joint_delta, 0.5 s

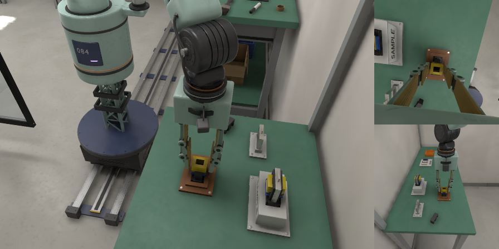R joints -42 51 84 0 45 42, 704 595 64, 0 0 -100, -1 -100 0, 52. Torso joints 155. Camera 1191 649 676, -70 -13 -70, -19 98 1

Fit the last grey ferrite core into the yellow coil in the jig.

R465458548502491608500
